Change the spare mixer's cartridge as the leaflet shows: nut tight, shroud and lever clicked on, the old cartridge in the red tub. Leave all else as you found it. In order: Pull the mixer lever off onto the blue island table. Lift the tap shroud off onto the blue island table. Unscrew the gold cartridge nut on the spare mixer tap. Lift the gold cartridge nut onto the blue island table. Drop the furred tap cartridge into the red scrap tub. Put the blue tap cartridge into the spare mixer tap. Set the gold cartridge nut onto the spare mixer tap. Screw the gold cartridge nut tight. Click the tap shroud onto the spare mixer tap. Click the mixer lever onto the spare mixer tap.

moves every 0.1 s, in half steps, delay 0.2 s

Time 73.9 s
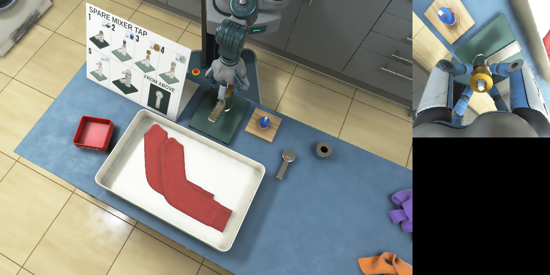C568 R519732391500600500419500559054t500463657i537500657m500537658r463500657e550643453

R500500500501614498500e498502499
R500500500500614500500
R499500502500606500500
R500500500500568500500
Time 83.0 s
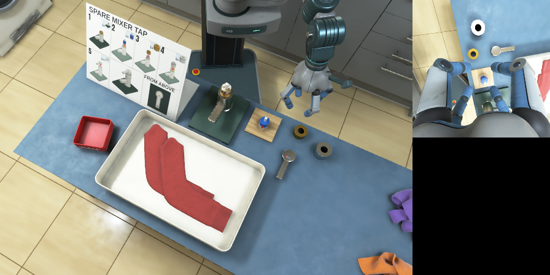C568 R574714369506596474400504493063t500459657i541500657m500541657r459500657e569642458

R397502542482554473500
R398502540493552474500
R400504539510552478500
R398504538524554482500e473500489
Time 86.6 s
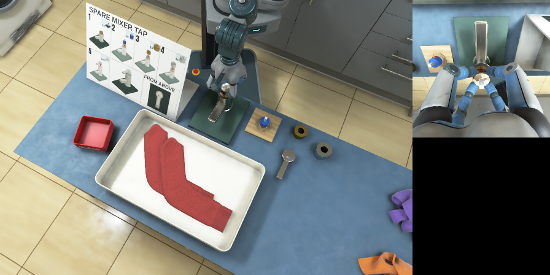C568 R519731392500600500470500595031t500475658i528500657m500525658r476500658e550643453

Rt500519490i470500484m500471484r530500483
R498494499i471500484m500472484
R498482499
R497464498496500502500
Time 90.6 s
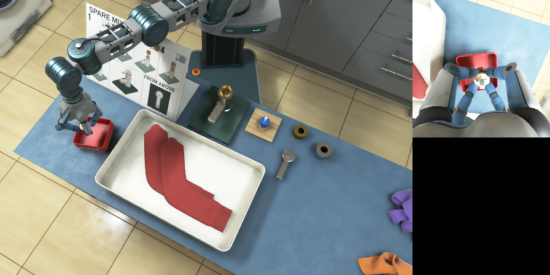C568 R397741360488598487449505586027t500477656i525500657m500523657r478500657e458685417

hold
Ri471500483m501472483
Re496482502
Re497472505
Re497476505
Rt500514494i475500487m501476487r524500487
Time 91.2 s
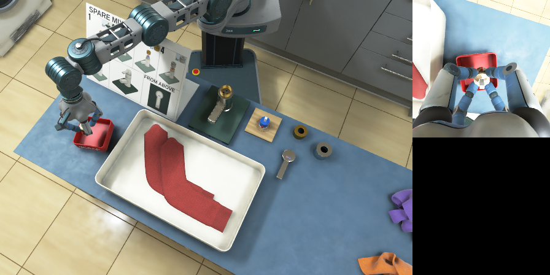C568 R397741359488598487449505586027t500477656i525500657m500523657r478500657e457682417

Rt500511495i479500489m501480489r520500490
Rm501480489
Rm501480490
Rm501480490
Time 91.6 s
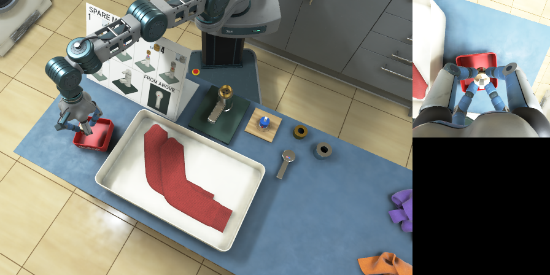C568 R397741359488598487449505586028t500476657i526500657m500523657r478500657e457681418

Rm501480490
R498502499496498499500m501480489r520499490
R498508499489494498500m501480489r520499490
R501518498482490498500t500512495i477499489m501479489r521499489
R503532495473486497500t500514494i475499487m501476487r524499487
R505544496476488496500t500516492i472499485m501473485r527499485
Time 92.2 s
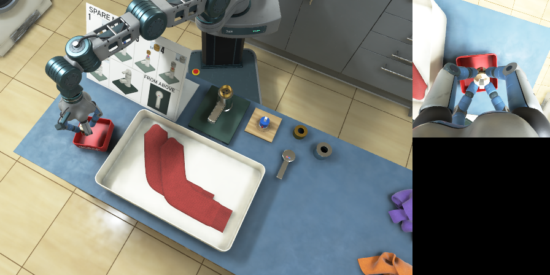C568 R397743359489598482447509584028t500476657i526500657m500523657r478500657e457677420

R503554499485492497500t500517492i471499484m501472484r528499484
R501552498m501472484r528499484e498524499
R501540498i471499484m501472484r528499484
R499522502i471499484m501472484r528499484
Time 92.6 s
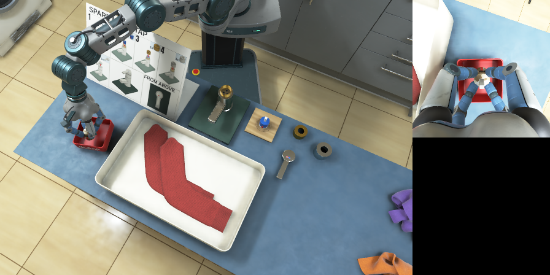C568 R398752358492595469441521578028t500476656i525500657m500523657r478500657e456678423

R499508502i471499484m501472484r528499484
Ri471499484m502472484r528499484
Ri471499484m502472484r528499484
Ri471499484m502472484r528499484
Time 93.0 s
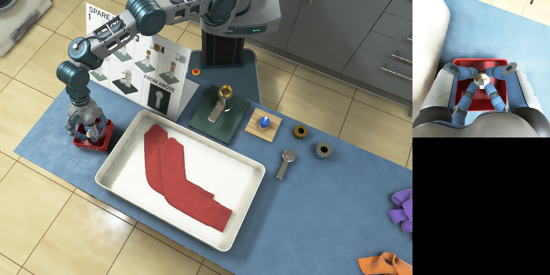C568 R398757358492595468441521578028t500476656i525500657m500523657r478500657e456680423

Rt500512495i479499490m501480490r520499490
Rt500503499i494500498m500494498r506500498
R500498500t500499500i501500500m500501500r499500500
R500496500t500497500i503500500m500503500r497500500
R500490500t500495500i505500500m500505500r494500500
R500470500t500494500i505500500m500506500r491500500
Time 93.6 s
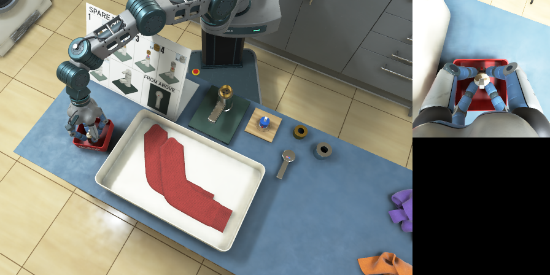C568 R398756358492595468441521578032t500474657i528500657m500526657r476500658e456679423

R502448501t500496500i503500500r493500500
R502420501i501500500r497500500
R506402502m500501500
R518394502497502501500
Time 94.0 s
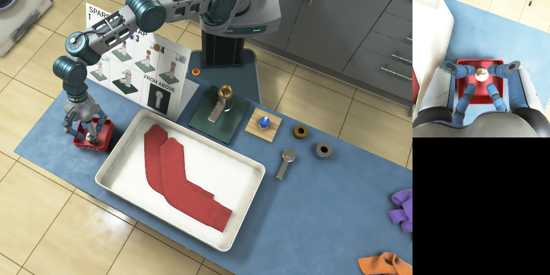C568 R398746358492595468441521578043t500469657i532500657m500531657r468500658e457674424

R534400503494502501500
R556418506494500501500t500500501
R571442509492500502500e582434514
R590468510489502505500e608436512
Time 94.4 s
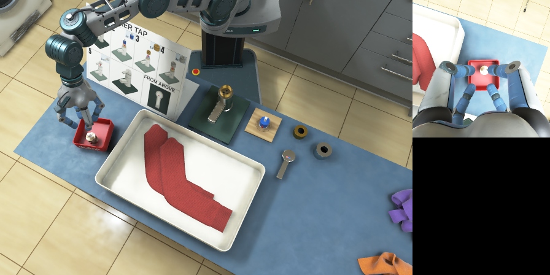C568 R406724359490593465442524578043t500469657i532500657m500531657r469500658e464661427

R606484511488502507500
R612494512488502507500
R610500516487502506500
R611502514489502505500
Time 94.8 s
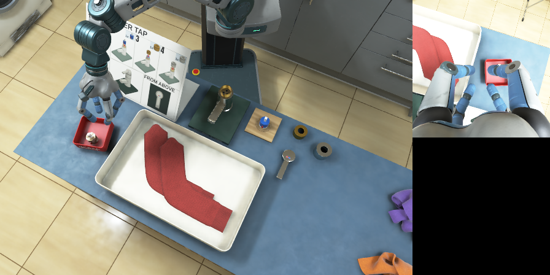C568 R425721360486589457441528576043t500469658i532500657m500531657r469500658e488647431

R612502512492502504500
R612500512493500503500
R611500514494500501500
R610500511497502501500
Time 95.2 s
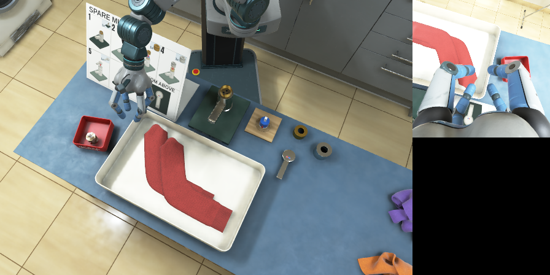C568 R451721363482584449441532574043t500469658i532500657m500531657r469500658e510639437

R611502510
R611502510
R610500511506500499500
R610498511508502498500
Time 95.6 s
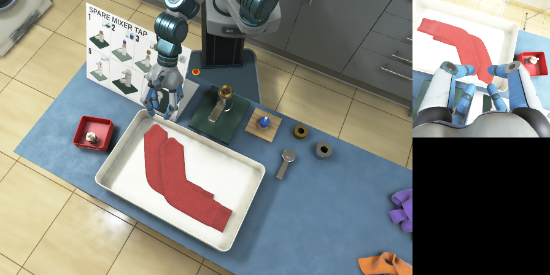C568 R475721365481584449442532574043t500469658i532500657m500531657r469500658e528634444

R610500511511502498500
R610500511513500494500
R610498509516500494500
R610498509519502493500
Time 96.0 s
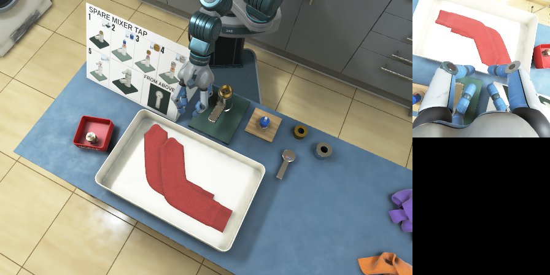C568 R495721367483587454443529577043t500469658i532500657m500531657r469500658e542631450

R610500509523502491500
R610500509526500491500
R608500507527500489500
R609500506527500489500e528510480
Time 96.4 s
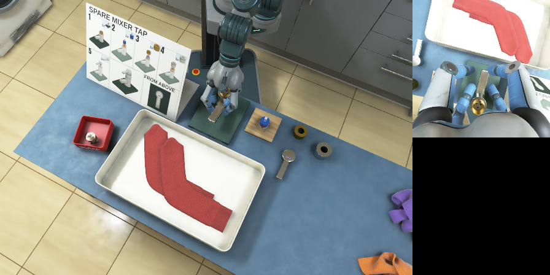C568 R521721369489595471445519582043t500469658i532500657m500531657r469500658e551631451

R608500507527500489500
R605508508527502489500
R597522507526502491500
R579546505522500493500
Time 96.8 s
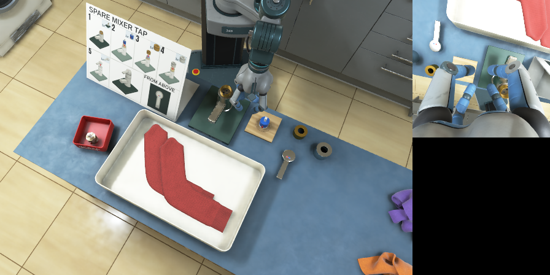C568 R541722371495599487447509584043t500469658i532500657m500531657r469500658e556633447

R562566505516500494500
R538580504509500494500
R522580503505500496500
R509562501
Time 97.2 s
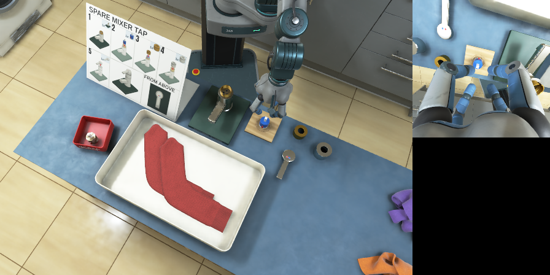C568 R555736372500600500448500585043t500469658i532500657m500531657r469500658e558638438

R503540499
R500518500
hold
hold
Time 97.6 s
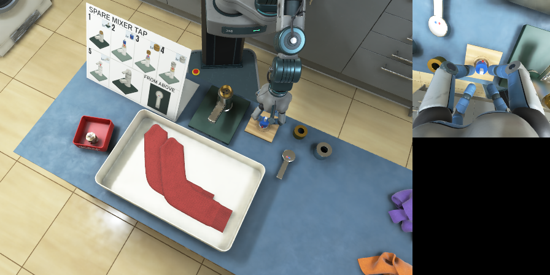C568 R556744372500600500447500585043t500469658i532500657m500531657r469500658e559640433

hold
hold
R497518498t500496500i503500500m500504500r496500500
R497536498
R497548498500502500500m500503500
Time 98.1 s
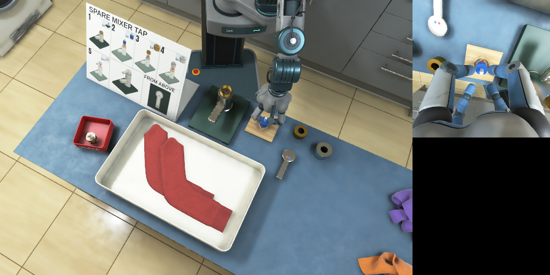C568 R556745372500600500447500585045t500468658i532500657m500532657r468500658e558641433

R498550499
R500542500
R500532500
R500518500
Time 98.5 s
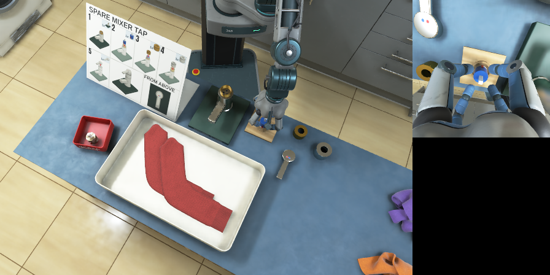C568 R556755372500600500448500586051t500465658i535500657m500535657r465500658e558644428

hold
hold
hold
hold
Rt500506500i495500500m500495500r506500500
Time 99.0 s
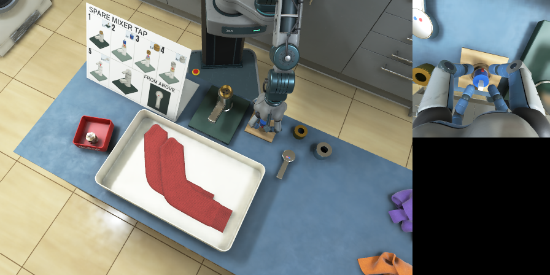C568 R556757372500600500448500586050t500465658i535500657m500535657r465500658e558645427

hold
Rt500506500m500495500
Rt500506500i495500500m500495500r506500500
Rt500506500i495500500m500495500r506500500
Rt500506500m500495500r506500500
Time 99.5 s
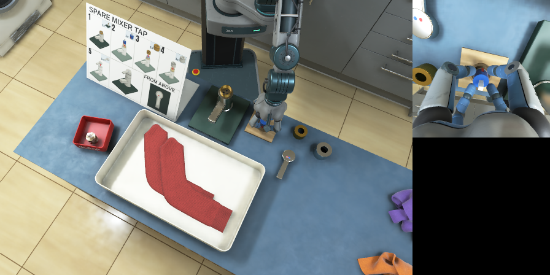C568 R556757372500600500448500586038t500472658i530500657m500529657r471500658e558645427

Rt500506499i495500500m500495500r506500499
Rt500501499i495500500m500499500r501500499
Rt500503499i499500500m500498499r503500499
Rt500510496i489500495m500487494r514500494
Rt500516493i480500490m500478489r523500489
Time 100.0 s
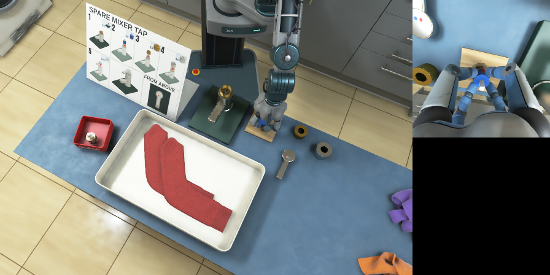C568 R556757372500600500448500586031t500476658i525500658m500527658r475500658e558645427

Ri479500489m500477489r523500489
R500488500t500515493r522500489
R500470500
R499444502
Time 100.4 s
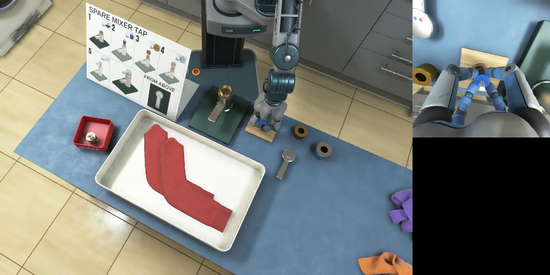C568 R556757372500600500448500586028t500478658i524500657m500525657r477500657e558645427

R497420501
R493402503t500516492i479500489m500477489r523500488
R489396505t500517491i476500487m500474487r526500486
R482398509t500519490i474500485m500472485r528500484
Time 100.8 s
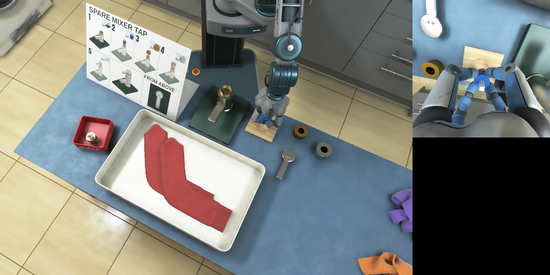C568 R556744372500600500448500586028t500478658i524500657m500525657r477500657e558639435

R470406516500502500500t500520490i472500484m500470484r530500483
R457424522
R445448528
R431472535
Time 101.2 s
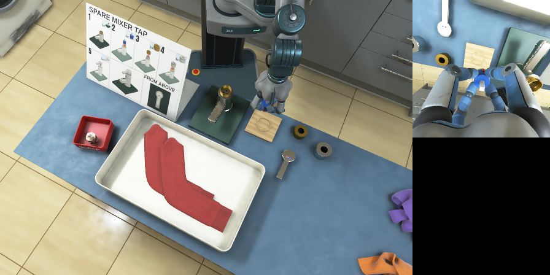C568 R551723375500600499449501586027t500478657i524500657m500525657r477500657e556634444

R418490544t500517491i476500487m500474486r526500486
R409500545502502501500t500515493i479500489m500477489r523500488
R409506545t500517491i476500487m500474486r525500486
R423516540t500519490i474500485m500472484r528500484
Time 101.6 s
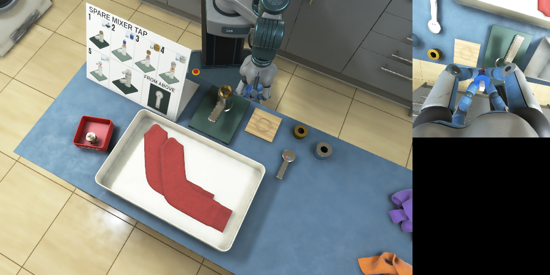C568 R536718383500600499449501586027t500478657i524500657m500525657r477500657e552631451

R440524532t500520490i472500484m500470484r530500483e490502501
R459530521
R481532511
R492524504
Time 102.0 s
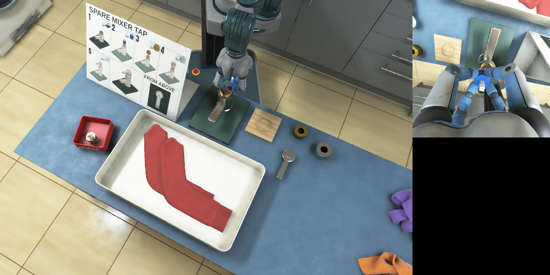C568 R520723391500600499450501586027t500478657i524500657m500525657r477500657e549631452

Rt500514493i480500490m499478489r522500489
R500502500r521500489
hold
hold
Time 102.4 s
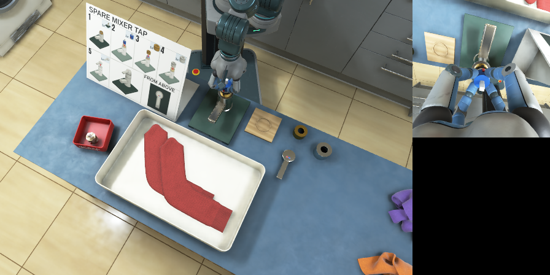C568 R519726392500600500450500586027t500478657i524500657m500525657r477500657e549631451

hold
R501500498
R502502497500498500500
R502508497
R501516498
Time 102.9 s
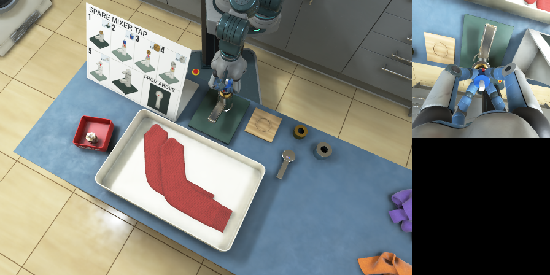C568 R519726391500600500449500586027t500478657i524500657m500525657r477500657e549631451

R502520501
R500520500i479501489m499477488r523501488
R500518500t500514494i480501490m499478489r522501489
R500514500i480501490m499478489
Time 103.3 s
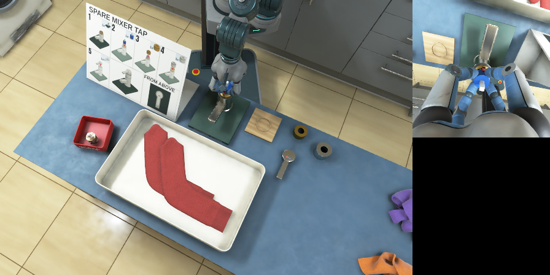C568 R520730391500600500449500586027t500478657i524500657m500525657r477500657e548632449

R500508500i480501490m499478489r521501489
hold
Rt500516492i477501488m499476487r524501487
Rt500518491i475501486m499473485r527501485
Rt500520490i472501484m499470484r530501483
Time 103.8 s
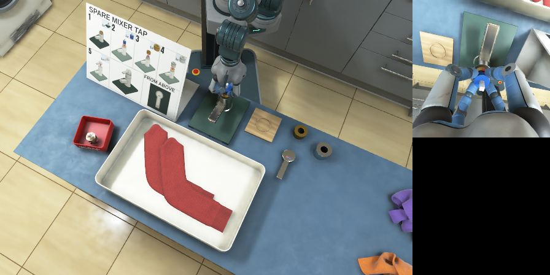C568 R520732391500600500449500586031t500476658i526500657m500527657r475500658e548632448

Rt500510496i485500493m499484493r516500493
Rt500499500i501500500m500501500r499500500
R500500500t500498500i502500500m500502500r498500500
R500498500t500496500i504500500m500504500r496500500
R500484500501492498500t500489500i510500500m500510500r490500500
R500460500501478498500t500481500i519500500m500519500r482500500
R500442500500468500500t500485500i514500500m500513500r486500500
R506436499500462500500i508500500m500507500
R523440491500454500500
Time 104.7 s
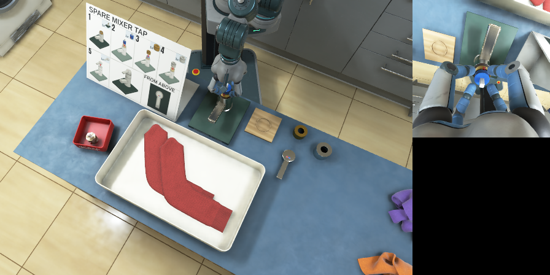C568 R520726391500600500440500580058t500462658i538500657m500539658r463500658e549631451

R547454481500446500500
R572472471500440500500
R594488464500436500500
R604498459500436500500
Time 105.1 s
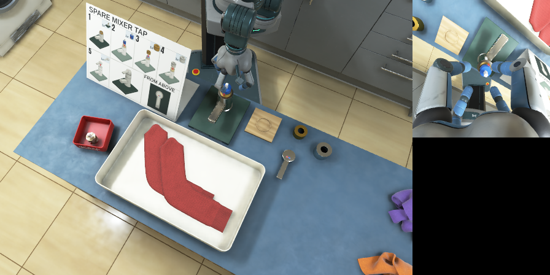C568 R526715388500600499416500555066t500458658i542500657m500542657r458500658e552630454

R607502459500436500500
R607504459501436498500
R607504459501436498500
R607504459498438499500
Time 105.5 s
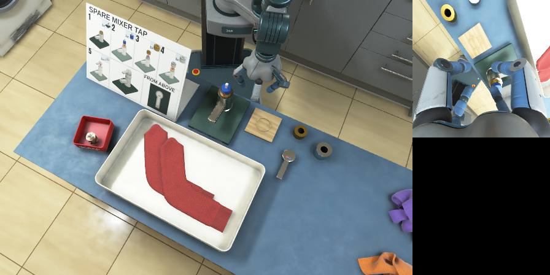C568 R548714380500600500401500510066t500457658i542500657m500542657r458500658e556632448

R607504459498438499500
R600508461498438499500
R589516464498440499500e535526458
R576534469498438499500
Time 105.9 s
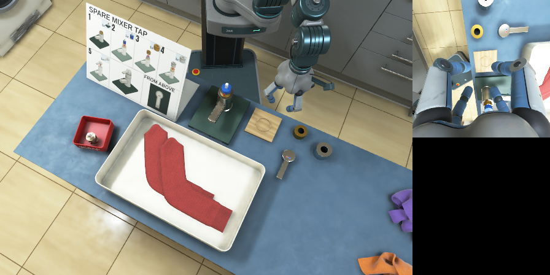C568 R573716370499600500409500459066t500457658i542500657m500542657r458500658e562635439

R563562475498430499500
R547588481499426497500
R531604487499426497500
R517606492498432499500
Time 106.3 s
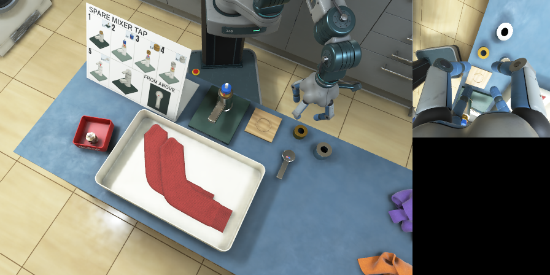C568 R587728364500600500439500421066t500457658i542500657m500542657r458500658e568642430

R505602496498440499500
R498584499498452499500
R496558499498468499500
R497532501500482500500
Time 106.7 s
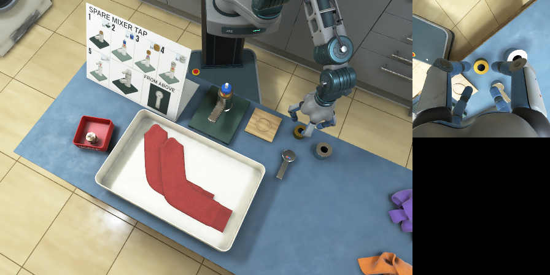C568 R590747363500600501476501403066t500457658i542500657m500542657r458500658e570648423

R499512502
hold
hold
R500500500
